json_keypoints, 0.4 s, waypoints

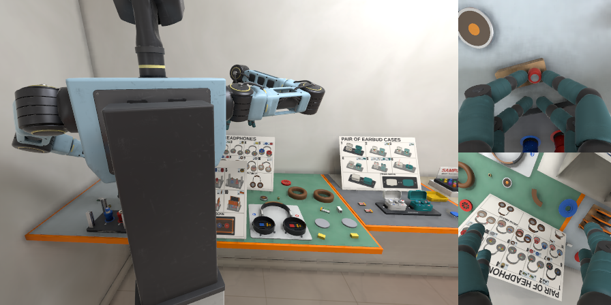R 332 -361 379, 0 0 -100, 0 100 0, 112, tips 19 -66 131, 19 66 131, -19 66 131, -19 -66 131. L 438 143 27, 0 1 -100, -65 -76 0, 15, tips 19 15 131, 19 -16 131, -19 -10 131, -19 10 131. Base. Camera -522 27 590, 87 -35 -35, -37 -93 0
{"right": {"points": [332.5, -361.2, 499.2, 332.2, -427.0, 379.2, 332.2, -295.3, 379.3], "thumb": [18.6, -65.9, 131.1], "index": [18.6, 65.7, 131.2], "middle": [-18.6, 65.7, 131.2], "ring": [-18.6, -65.7, 131.2]}, "left": {"points": [437.8, 142.1, 147.3, 426.4, 129.6, 27.3, 449.1, 156.0, 27.4], "thumb": [18.6, 15.4, 131.3], "index": [18.6, -15.5, 131.0], "middle": [-18.6, -9.8, 130.7], "ring": [-18.6, 9.9, 130.8]}, "base": [0.0, 0.0, 0.000]}

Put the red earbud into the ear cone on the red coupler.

{"right": {"points": [332.3, -361.0, 499.3, 332.1, -426.9, 379.4, 332.0, -295.2, 379.2]}, "left": {"points": [437.3, 142.3, 163.6, 429.0, 133.3, 43.5, 445.7, 152.7, 43.6], "thumb": [18.6, 9.5, 129.3], "index": [18.6, -7.5, 127.9], "middle": [-18.6, -1.7, 127.8], "ring": [-18.6, 1.8, 127.9]}}
